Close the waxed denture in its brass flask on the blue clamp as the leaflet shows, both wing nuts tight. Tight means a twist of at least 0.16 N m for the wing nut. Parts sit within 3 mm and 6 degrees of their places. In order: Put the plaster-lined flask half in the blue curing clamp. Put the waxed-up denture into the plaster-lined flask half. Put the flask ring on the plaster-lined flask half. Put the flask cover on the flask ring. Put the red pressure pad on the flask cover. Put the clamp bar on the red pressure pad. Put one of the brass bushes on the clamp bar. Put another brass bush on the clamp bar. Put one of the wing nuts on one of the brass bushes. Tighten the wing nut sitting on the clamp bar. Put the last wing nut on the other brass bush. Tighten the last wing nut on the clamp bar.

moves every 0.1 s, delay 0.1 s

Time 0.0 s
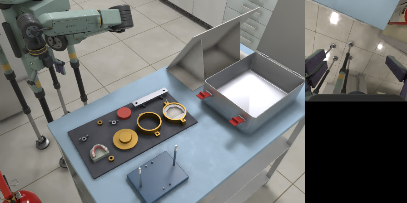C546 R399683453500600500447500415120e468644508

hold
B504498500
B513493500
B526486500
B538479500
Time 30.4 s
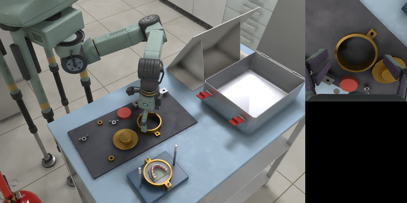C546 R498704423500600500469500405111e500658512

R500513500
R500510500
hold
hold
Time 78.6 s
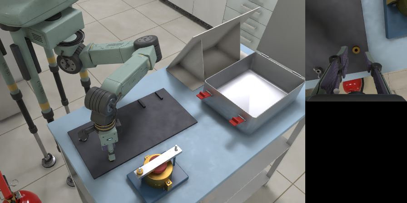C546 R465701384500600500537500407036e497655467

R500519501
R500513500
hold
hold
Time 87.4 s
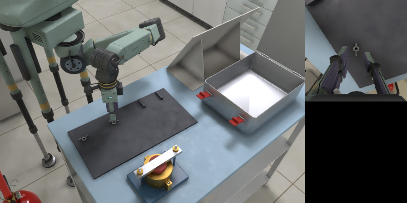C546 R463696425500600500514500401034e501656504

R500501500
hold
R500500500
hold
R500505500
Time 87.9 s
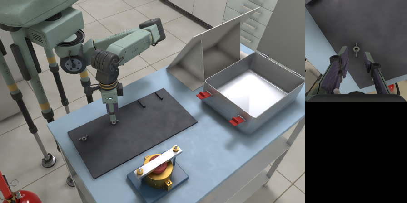C546 R463697425500600500514500401034e501657505

R500514500
R500520499
R500523500
R500522500
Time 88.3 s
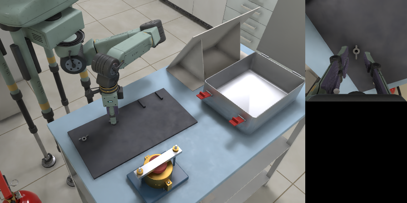C546 R463702425500600500514500401034e501659505

R500516500
R500509500
R500504500
R500501500
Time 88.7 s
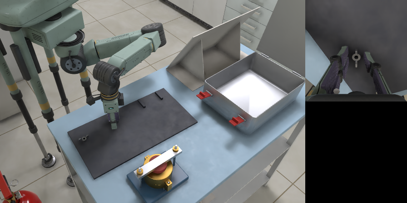C546 R463709425500600501513500401034e502663505

hold
R500501500500500500490
R500501500500500500490
R500501500500500500490
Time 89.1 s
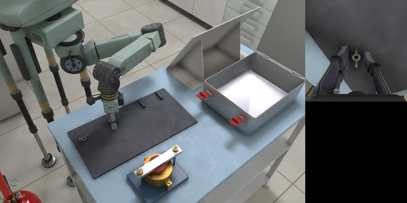C546 R463709425500600500513500401032e502663505

R500501500500500500471
hold
hold
hold
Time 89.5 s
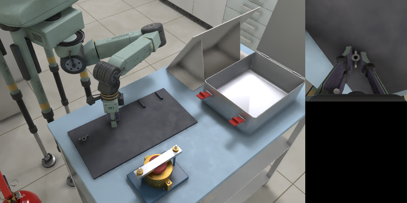C546 R463709425500600500513500401016e502663505

hold
hold
hold
R500490499
R500477499
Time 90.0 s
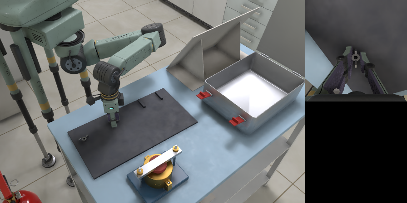C546 R463709425500600500513500401015e502663505

R501464497
R503456494500499500500
R506455486500496500500
R509456477500495500500
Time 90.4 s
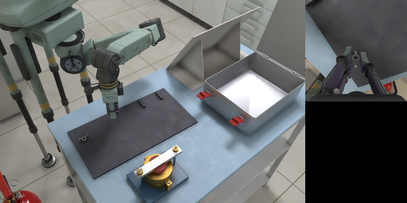C546 R464693423500600500515500401015e501656503

R513461467501494500500
R516469461500493500500
R518477457500492499500
R520481454499491499500
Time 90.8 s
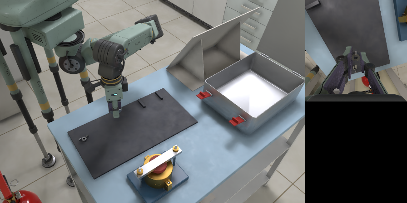C546 R470677408499600501525501403015e497646491

R520487453499491499500
R520491453499491499500
R521493450499491499500
R521496450499491499500
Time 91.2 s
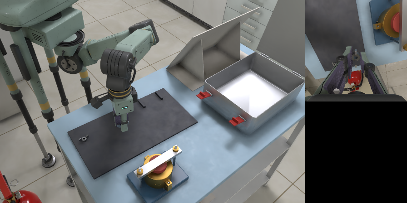C546 R478671388499600501538501407015e493641474

R520499451499492499500
R521500452499493499500
R519503456499494498500
R516506462499495498500
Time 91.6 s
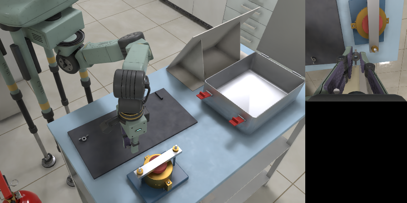C546 R487670367498600501548502412015e484642453

R511508473499497498500
R508510483499498499500
R504508492
hold
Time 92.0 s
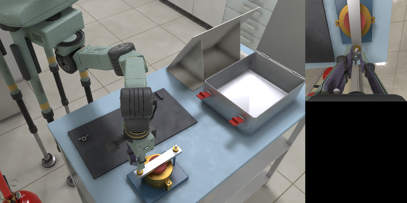C546 R491673357499600500552500414015e477644440

R500500500500500499500
hold
R500501500
R501503500
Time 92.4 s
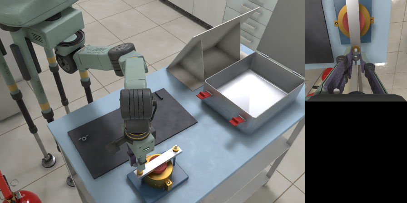C546 R491673357500600500552500414015e477645440

R501504500
R501504500
R500505500
R500505500
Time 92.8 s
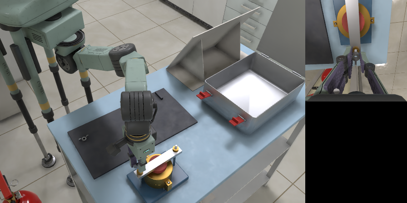C546 R492675357500600500552500414015e477645440

R500505500
R500504500
R500505500
R500505500
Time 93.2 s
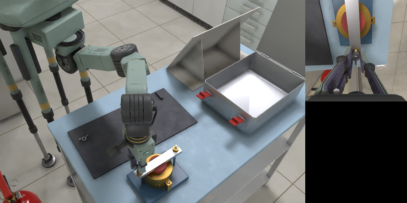C546 R492677357500600500552500414015e479646441

R500505500
R500505500
R500504500
R500502500
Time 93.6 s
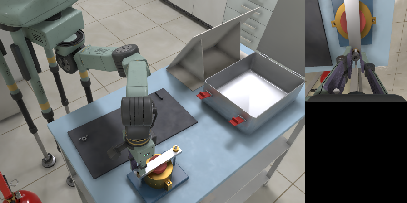C546 R492679357500600500552500414015e480647441

hold
hold
R500501500501523500500
R500502500501546500500
R500502500500554501500
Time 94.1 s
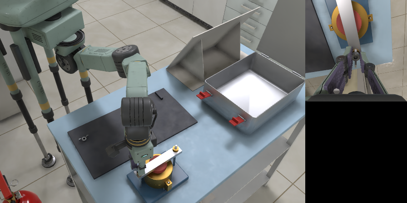C546 R492679357500600501530500405015e480648441

R500502500500551501510
R500502500500532500508
R500501500500512500500
R500499500
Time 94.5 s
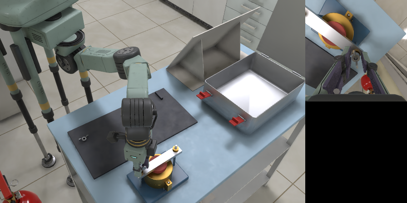C546 R492680357500600500472500404023e480649441

R500497500
R500486500
R500475501500500500476
R503481504
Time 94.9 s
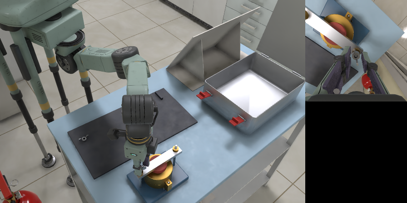C546 R492676357500600500471500404022e479648440

R508494508
R513504512
R513507513
R508509509
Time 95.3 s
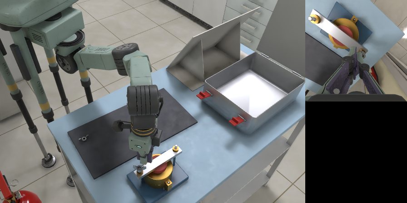C546 R496674361500600500471500404000e479646442

R503511503
R500508500
hold
hold
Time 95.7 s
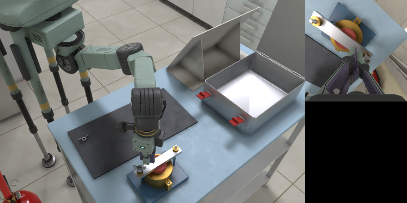C546 R497677362500600500471500404000e483648445

hold
R508500488500495500500
R514500476499490499500
R506501470500489499500
R496501472500489499500
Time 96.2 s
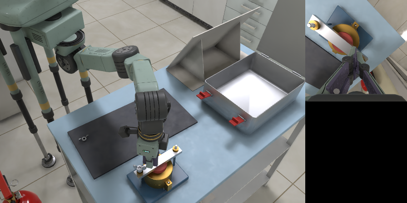C546 R500677357500600500478500402000e478648439

R481500483499489499500
R469500496499489499500
R464500501499489500500
R466500502500490500500
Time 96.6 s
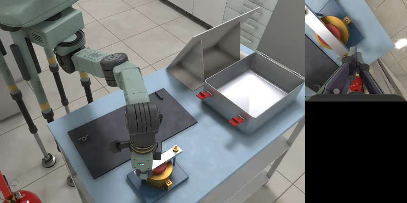C546 R493677350501600500495500400000e472648432

R478500512500490501500
R492500524500489501500
R506500529500488501500
R515499527500489501500
